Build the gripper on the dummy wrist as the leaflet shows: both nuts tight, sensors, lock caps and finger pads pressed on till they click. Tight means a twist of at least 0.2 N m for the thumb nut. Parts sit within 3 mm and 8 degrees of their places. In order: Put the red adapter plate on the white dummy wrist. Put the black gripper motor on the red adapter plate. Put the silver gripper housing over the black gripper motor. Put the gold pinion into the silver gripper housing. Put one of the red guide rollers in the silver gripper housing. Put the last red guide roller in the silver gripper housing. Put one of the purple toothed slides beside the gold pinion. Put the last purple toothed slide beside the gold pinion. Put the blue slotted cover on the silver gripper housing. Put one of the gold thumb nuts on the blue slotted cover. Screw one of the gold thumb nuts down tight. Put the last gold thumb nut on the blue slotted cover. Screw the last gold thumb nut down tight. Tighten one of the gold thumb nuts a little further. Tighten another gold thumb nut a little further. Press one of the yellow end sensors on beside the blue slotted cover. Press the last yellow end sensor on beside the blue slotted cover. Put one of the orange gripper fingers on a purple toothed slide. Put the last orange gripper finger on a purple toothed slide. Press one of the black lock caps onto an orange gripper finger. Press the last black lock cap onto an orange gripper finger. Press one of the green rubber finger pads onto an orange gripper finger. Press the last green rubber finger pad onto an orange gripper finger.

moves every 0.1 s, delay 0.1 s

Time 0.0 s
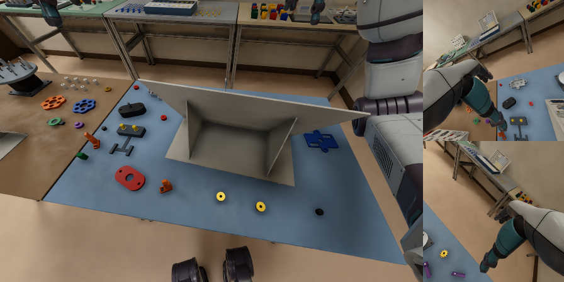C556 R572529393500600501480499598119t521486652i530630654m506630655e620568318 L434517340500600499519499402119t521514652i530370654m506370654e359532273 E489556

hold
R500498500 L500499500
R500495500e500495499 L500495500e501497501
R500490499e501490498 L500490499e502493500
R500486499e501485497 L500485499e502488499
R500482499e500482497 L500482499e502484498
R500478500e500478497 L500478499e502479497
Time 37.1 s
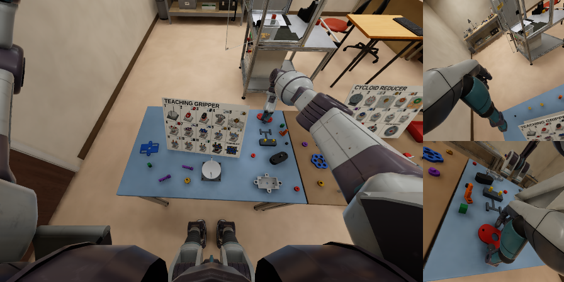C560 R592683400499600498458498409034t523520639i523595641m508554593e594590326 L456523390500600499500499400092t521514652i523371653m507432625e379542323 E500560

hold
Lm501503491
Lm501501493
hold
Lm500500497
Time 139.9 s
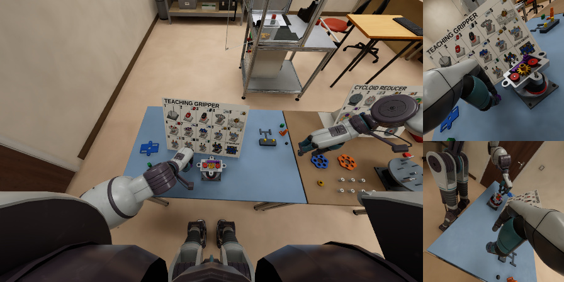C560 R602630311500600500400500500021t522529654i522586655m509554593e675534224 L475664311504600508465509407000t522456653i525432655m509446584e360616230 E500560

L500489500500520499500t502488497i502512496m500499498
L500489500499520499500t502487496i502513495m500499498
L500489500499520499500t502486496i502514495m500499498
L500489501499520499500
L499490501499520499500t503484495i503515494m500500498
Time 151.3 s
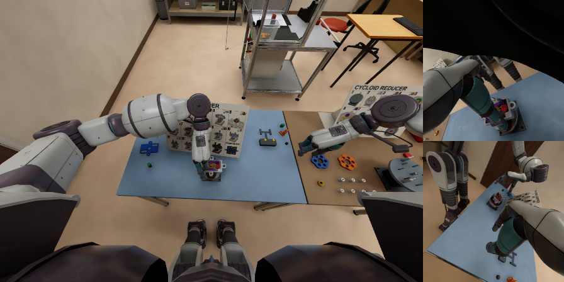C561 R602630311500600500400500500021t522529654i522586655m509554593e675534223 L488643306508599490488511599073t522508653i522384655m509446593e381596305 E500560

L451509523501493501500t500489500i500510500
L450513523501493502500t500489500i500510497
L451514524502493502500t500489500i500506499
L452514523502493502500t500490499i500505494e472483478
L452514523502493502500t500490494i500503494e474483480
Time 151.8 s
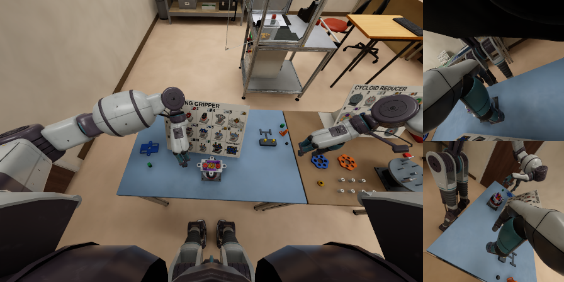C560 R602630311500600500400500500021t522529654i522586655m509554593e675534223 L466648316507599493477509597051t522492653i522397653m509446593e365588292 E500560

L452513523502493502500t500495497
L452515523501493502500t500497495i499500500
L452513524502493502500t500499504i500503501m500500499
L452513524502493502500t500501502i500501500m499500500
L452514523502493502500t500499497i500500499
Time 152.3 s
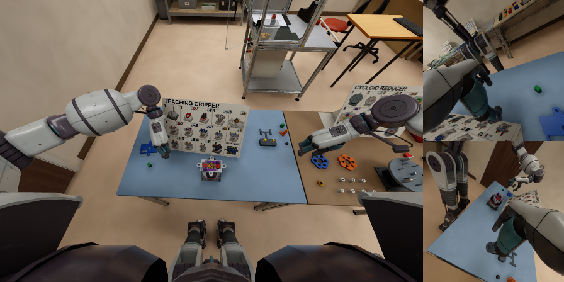C560 R602629311500600500400500500021t522529654i522586655m509554593e675534223 L441655328505600496464506593041t522485651i522401648m509446593e355582283 E500560

L452514523502494502500t500500495e490489490
L452516523501494503500
L456521522501493503500t500500498
L462528518501493502500t500499499
L474533512502494502500
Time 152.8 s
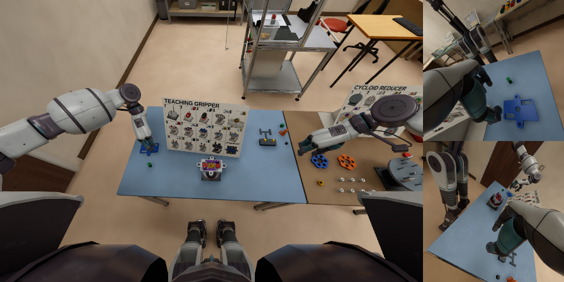C560 R602630311500600500400500500021t522529654i522586655m509554593e675534224 L415666341502600498452503588041t522484646i522400647m508446593e351580279 E500560

L486533507502496502500
L496531502
L500523501501499501500
L501513501
L500505500
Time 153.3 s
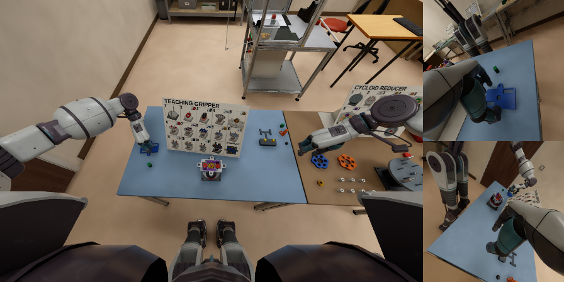C560 R602630311500600500400500500021t522529654i522586655m509554593e675534224 L411679343501600499448501586040t522483646i522400647m508446593e354585279 E500560

hold
hold
L498505499
L496509499500499501500
L497511499e500500501
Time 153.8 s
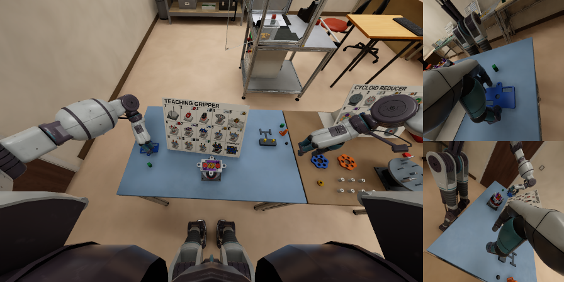C560 R602630311500600500400500500021t522529654i522586655m509554593e675534224 L410681343500600499448501585040t522483646i522400647m508446593e354586279 E500560

L499509500
hold
hold
hold
hold
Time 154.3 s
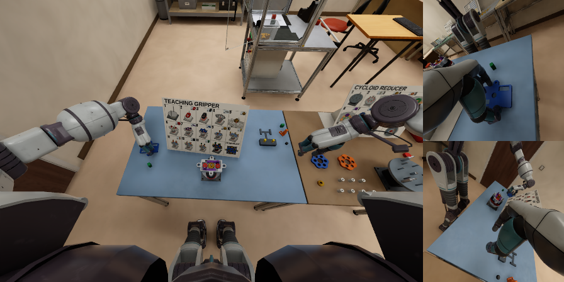C560 R602630311500600500400500500021t522529654i522586655m509554593e675534224 L410683342500600500448500585040t522483646i522400647m508446593e354585279 E500560

Lt499501500
L500502499
L501501499500501499500
L501501499
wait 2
L500503500t501496494i501503494
L500505500t502494492i502505492
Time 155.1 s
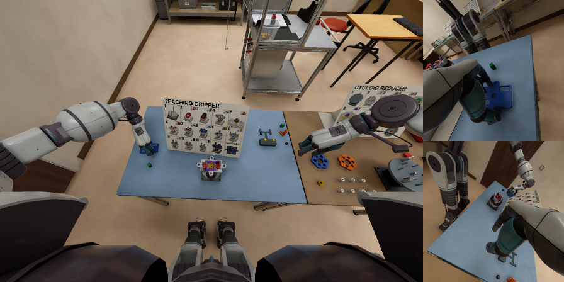C560 R602630311500600500400500500021t522529654i522586655m509554593e675534224 L410683342500600500448500586039t522483644i522401646m508446593e354585279 E500560

L500505499t502495492i500500499
L500504500t500499502i500501502
L500503500t498498504i500506503m501500497
Lt499497504m501501496
Lt500496499i501506498
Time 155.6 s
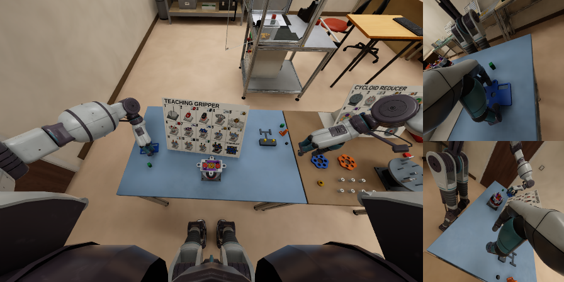C560 R602630311500600500400500500021t522529654i522586655m509554593e675534224 L410683342501600499448501586036t523480642i522402644m508446591e354586280 E500560

L500505500500500500500m500500496
hold
Lm500500497
Lt500495499i501507499m500500497
hold
L499502500t500493499i501508499m500500497
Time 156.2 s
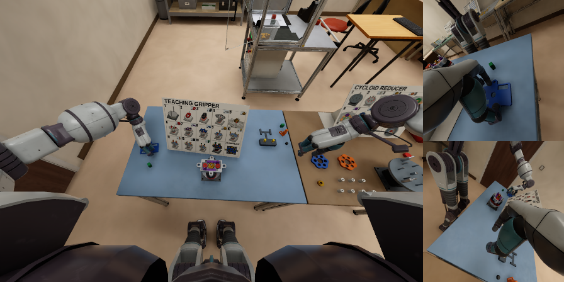C560 R602630311500600500400500500021t522529654i522586655m509554593e675534224 L410684342501600500448501586036t524480641i523402642m509446584e354586279 E500560

L499500500m500500496
L500498500
L500495501
L500492501m500499498
L500491500
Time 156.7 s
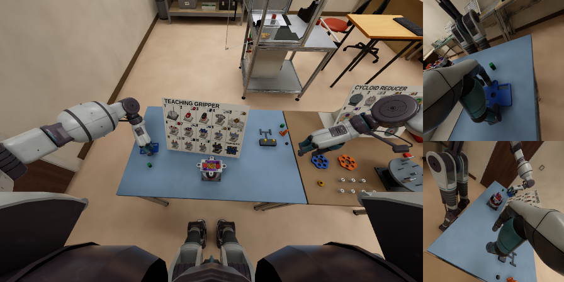C561 R602629311500600500400500500021t522529654i522586655m509554593e675534223 L410682342501600500448501586036t523480641i523402643m509446580e354585279 E500560

L500495499
L500498499
hold
L500500500
L500498500
L500485500
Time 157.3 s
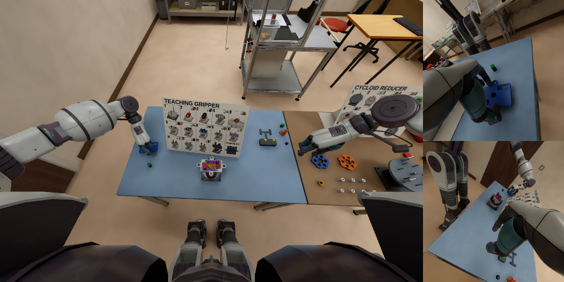C560 R602630311500600500400500500021t522529654i522586655m509554593e675534223 L410680342501600500448501586036t523480641i523403643m509445579e353585278 E500560

L501470500
L504456500
L509449499
L518447499e494482503
L527452496e498486507
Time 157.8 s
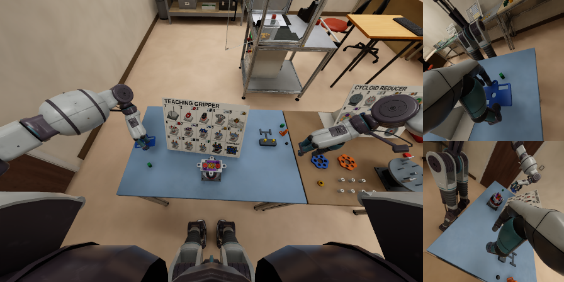C560 R602630311500600500400500500021t522529654i522586655m509554593e675534224 L416656342500600500448500586036t523480641i523403643m509445579e349577277 E500560

L537461492e502493509
L546472487e506501511
L551484482e509507512
L553491480e512510513
L554496478e514513514
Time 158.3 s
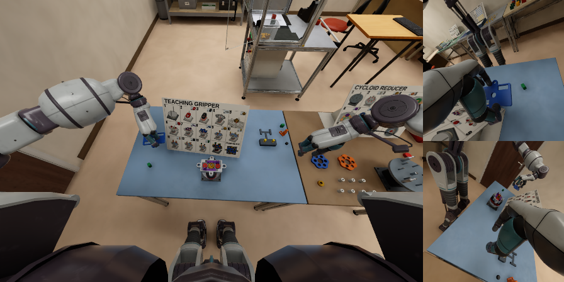C560 R602630311500600500400500500021t522529654i522586655m509554593e675534224 L437646335500600500448500586036t523480641i523403643m509445579e352577283 E500560

L554498478500501499500e517515516
L554500477499503499500e520517518
L554498477500505499500e523517521
L554498478500505499500e526518522
L554499477499505499500e529519523
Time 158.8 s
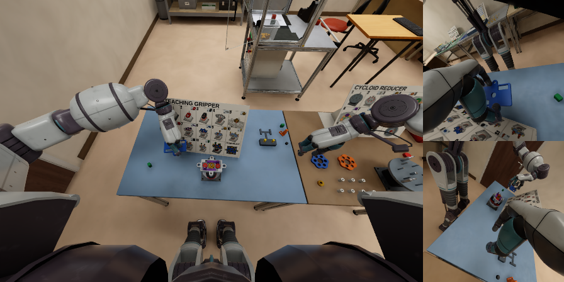C560 R602630311500600500400500500021t522529654i522586655m509554593e675534224 L468645322500600499454501589036t523480641i523403643m509445579e363585293 E500560

L554498477499505499500
L553498478500505499500
L553499477500505499500
L550500479500504499500
L544506481500504499500
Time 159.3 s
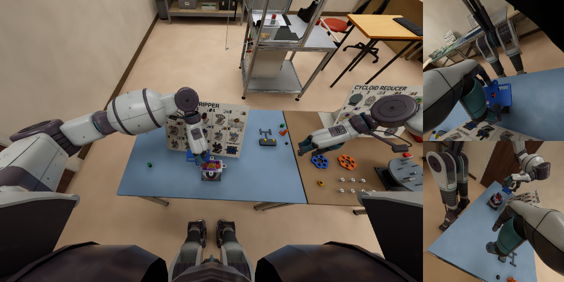C560 R602630311500600500400500500021t522529654i522586655m509554593e675534224 L492645312501600499461501592036t523480641i523403643m509445579e382595305 E500560

L535513485499504499500
L521518490
L509519496
L501513499
hold
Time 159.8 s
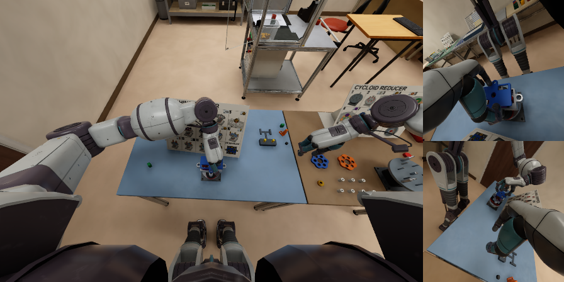C560 R602630311500600500400500500021t522529654i522586655m509554593e675534224 L502652307501600498464502593036t523480641i523403643m509445579e391602307 E500560

hold
hold
hold
L500501500501500500500
L500503500501501499500
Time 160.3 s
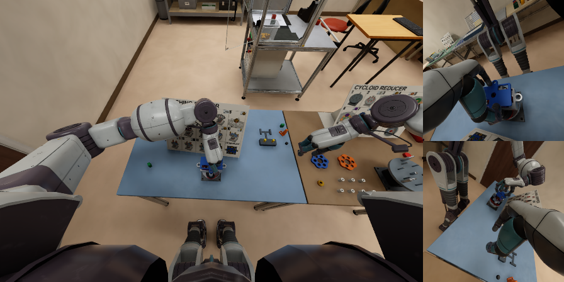C560 R602630311500600500400500500021t522529654i522586655m509554593e675534224 L502652308501600499464502593036t523480641i523403643m509445579e390602307 E500560

L500504500
L500504500e500498502
L500503500
L500503501
L500502500
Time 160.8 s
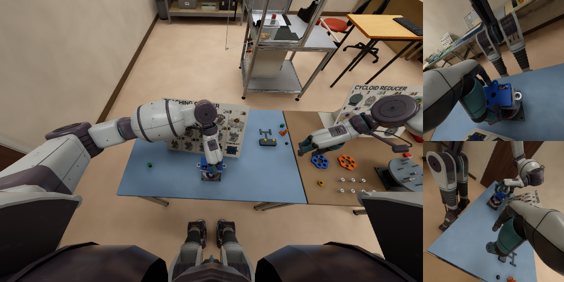C560 R602630311500600500400500500021t522529654i522586655m509554593e675534223 L502654308502600499465502594036t523480641i523403643m509445579e390602307 E500560

L500502500
L500502500
L500504500
L500505500
L500499500
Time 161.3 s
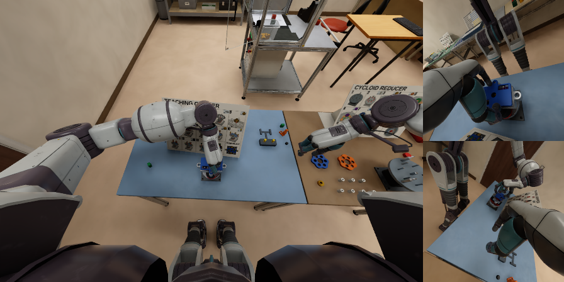C560 R602630311500600500400500500021t522529654i522586655m509554593e675534224 L502656307502600499465502594036t524480641i523403643m509445579e390602306 E500560

L500496500
hold
hold
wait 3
L500501500500500501500
L500503499
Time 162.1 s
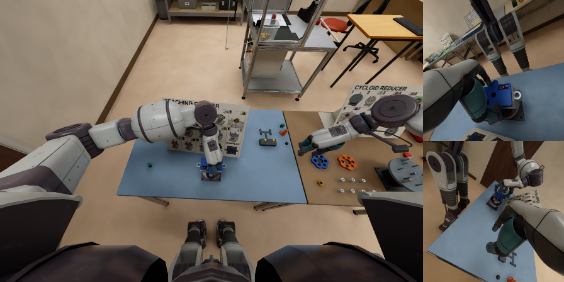C560 R602630311500600500400500500021t522529654i522586655m509554593e675534224 L502655307502600499465502594036t524480641i523402643m509445579e390602306 E500560

L500505499
L499505499
L499505500
L500505500
L500505500
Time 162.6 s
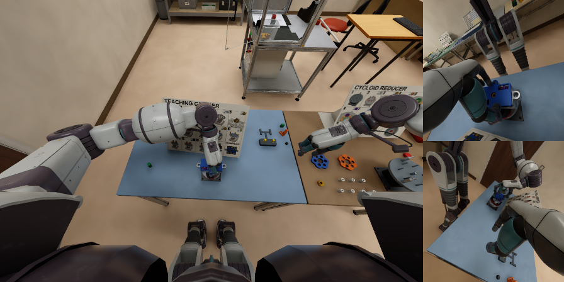C560 R602630311500600500400500500021t522529654i522586655m509554593e675534224 L502658307501600499465501594036t524480641i523402643m509445579e390603306 E500560

L500504500
L500504500
hold
L500500500
hold
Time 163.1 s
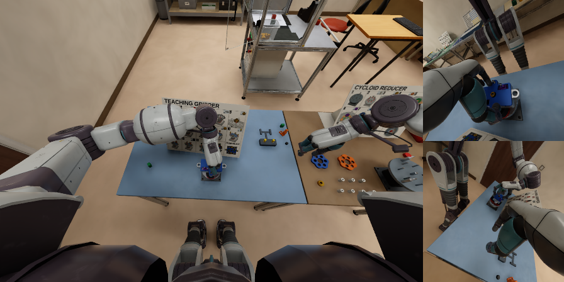C560 R602630311500600500400500500021t522529654i522586655m509554593e675534224 L502659307501600499465501594036t524480641i523402643m509445579e391604306 E500560

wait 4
R499498500 Lm500499499
R493490502 Lt500497499i501503499m500499500
R484481505 Lt500500501i500500501m500501500
R469478509 L500499500t500501501i500499501m500501501
R457480512 L500497500t499501502i499499502
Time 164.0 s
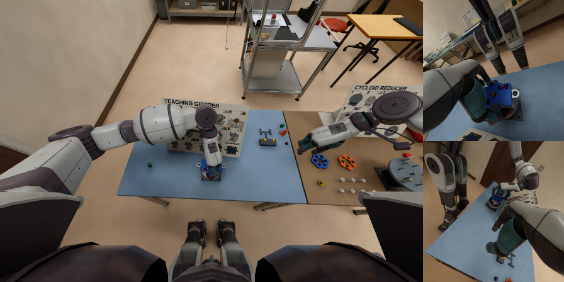C560 R596623313500600500400500500021t522529654i522586655m509554593e675535226 L502659307501600499465501594036t524480641i523402643m509445579e390604306 E500560

R449482514 L500494500t499501503i499498503
R448482515 L499489501t499503505i499497505m500500503
R448483514 L499482500t499503506i499498505m500500507
R449484515 L498477500t499502504m500501509
R453485522 L490477500500497500500m500500508
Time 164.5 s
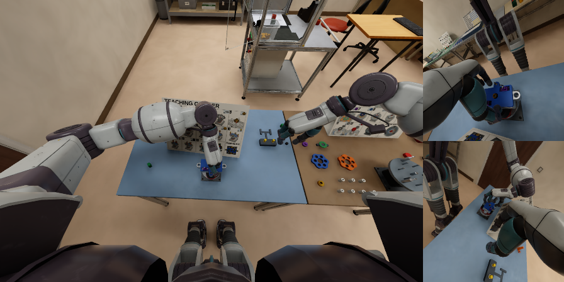C561 R572615319500600499400500500021t522529654i522586655m509554593e673544246 L502653307501600499465501594042t522484648i521398649m509446584e390601307 E500560

R459486531e487515552 L477479501500494500500t499500500m500500506
R473490542 L461484502500488500500t499501500
R486494551 L450487502500483500500m500500502
R498498554 L444490501499480500500t500501500
R504499555 L444490502499480500500
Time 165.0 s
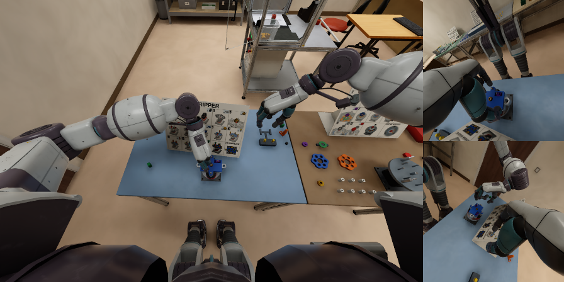C561 R558610342500600499400500499021t522529654i522587655m509554593e666551270 L482644308501600500445501583042t521485649i521399650m509446592e368592293 E500560

R508501555e485506533 L444490502499480500500e445466451
R507502556 L444491502500480500500e449461449
R501504555501497499500 L443491502500480500500m500500501
R493508553501493499500 L443491502500480500500
R480516546501490500500 L443491502499480500500
